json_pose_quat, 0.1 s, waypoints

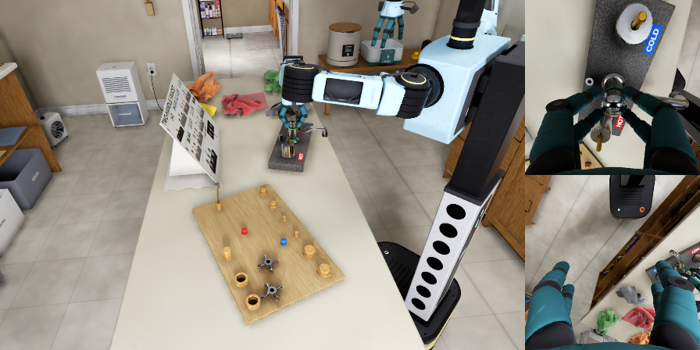R 363 -193 368, 0 0 -100, 0 100 0, 112, tips 19 -66 131, 19 66 131, -19 66 131, -19 -66 131. L 509 171 118, 0 0 -100, -69 -72 0, 26, tips 18 21 131, 19 -21 131, -19 -21 131, -19 21 131. Base. Camera -259 1073 767, 58 -55 -61, -71 -70 -4
{"right": {"position": [0.363, -0.193, 0.368], "rotation": [0.001, 0.000, -1.000, -0.001], "gripper": 0.112, "thumb": [0.019, -0.066, 0.131], "index": [0.019, 0.066, 0.131], "middle": [-0.019, 0.066, 0.131], "ring": [-0.019, -0.066, 0.131]}, "left": {"position": [0.509, 0.171, 0.118], "rotation": [0.001, 0.929, -0.371, -0.001], "gripper": 0.026, "thumb": [0.018, 0.021, 0.131], "index": [0.019, -0.021, 0.131], "middle": [-0.019, -0.021, 0.131], "ring": [-0.019, 0.021, 0.131]}, "base": [0.000, 0.000, 0.000]}

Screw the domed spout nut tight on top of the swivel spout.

{"right": {"position": [0.363, -0.194, 0.368], "rotation": [0.000, 0.000, -1.000, -0.001]}, "left": {"rotation": [0.001, 0.988, -0.154, -0.001], "thumb": [0.019, 0.022, 0.132]}}
